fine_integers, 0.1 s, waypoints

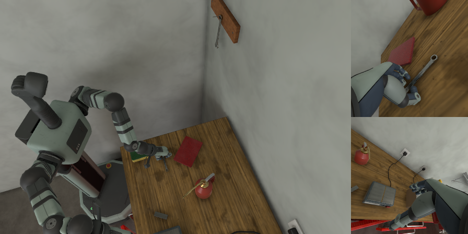R 570 -396 1390, 0 0 -100, 100 0 0, 81, tips 13 -10 103, 18 89 104, 3 90 105, -11 90 102. L 540 66 1000, 0 0 -100, -87 -49 0, 11, tips 14 -22 91, 15 -56 92, 6 -36 62, -9 -33 55. Camera 810 -449 2327, -17 51 -84, 97 23 -6
56963,-39571,138991,-22195,-22184,-2,8060,1251,-1033,10330,1776,8897,10428,330,8962,10529,-1056,8988,10218,54019,6636,100037,-27110,15855,-35,1141,1422,-2225,9059,1451,-5634,9162,566,-3618,6183,-864,-3336,5528

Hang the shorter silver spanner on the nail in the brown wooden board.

56925,-39574,139005,-22207,-22197,-7,8060,1251,-1032,10330,1776,8896,10428,329,8961,10529,-1056,8987,10219,53933,6628,100011,-27115,15750,29,536,1422,-2725,9059,1448,-5158,9175,568,-3638,6095,-867,-3365,5463
